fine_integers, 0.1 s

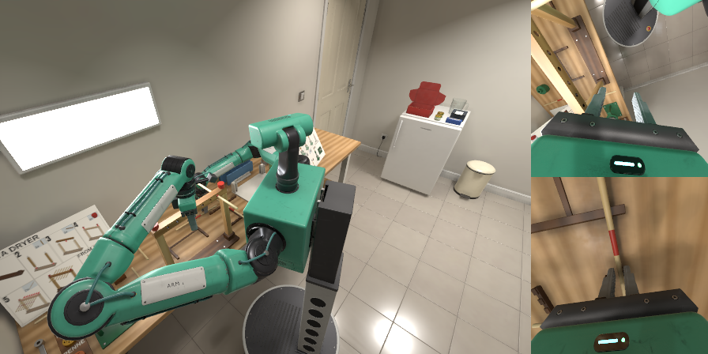R 602 -193 880, 2 6 -100, 94 -34 -1, 16. L 323 192 1271, -1 1 -100, -64 77 1, 50. Base. Camera -123 635 1865, 30 -75 -59, -93 -36 -2
60179,-19291,87996,-25428,-17773,-712,1639,32273,19202,127121,10726,-29473,-178,5001,0,0,0

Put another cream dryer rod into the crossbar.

60136,-19261,86802,-25431,-17783,-732,1639,32250,19189,127128,10725,-29470,-162,5001,-6,-1,1
